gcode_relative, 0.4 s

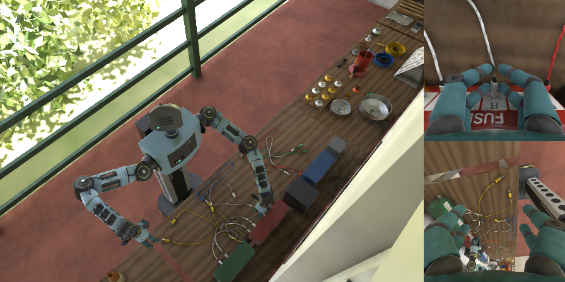R 298 -410 1136, 4 26 -96, -98 18 1, 88, tips 19 -52 131, 19 52 131, -19 52 131, -19 -52 131. L 573 148 849, -5 0 -100, 2 100 0, 8, tips 19 13 130, 19 -12 131, -19 -13 131, -19 14 131. Base. Camera 833 -429 2594, -40 35 -85, 72 70 -5

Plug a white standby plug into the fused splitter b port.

T1 G91 G1 X-0.5 Y0.2 Z0.2
T2 G91 G1 X-1.7 Y-0.1 Z-3.0 A0.2 B-2.2 C0.8 S16.0
T2 M100 (thumb) 0.1 -0.9 0.0
T2 M100 (index) 0.0 0.3 -0.3
T2 M100 (middle) 0.0 0.1 -0.5
T2 M100 (ring) 0.0 1.0 0.5
